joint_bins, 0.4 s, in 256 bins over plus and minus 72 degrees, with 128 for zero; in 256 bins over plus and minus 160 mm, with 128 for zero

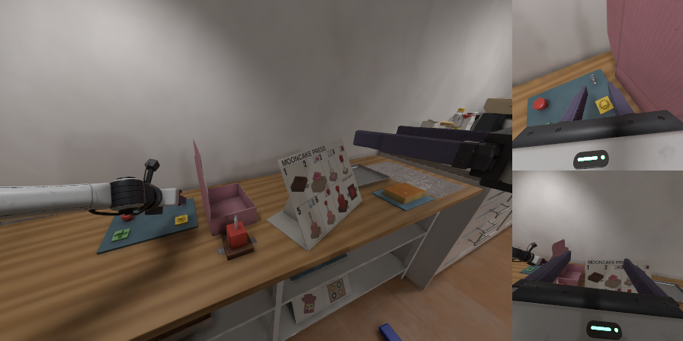R joints 38 45 22 140 -111 83 21, 453 -255 386, 90 43 -7, 43 -90 -4, 128. L joints 111 44 -123 96 -132 45 79, 691 259 99, 79 2 -61, 3 -100 -1, 51. Torso joints 304. Base. Camera 162 -5 457, 91 -5 -42, -6 -100 0

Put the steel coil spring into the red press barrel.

128 128 128 128 128 128 128 255 121 120 125 102 139 109 113 101 128 128 128 128
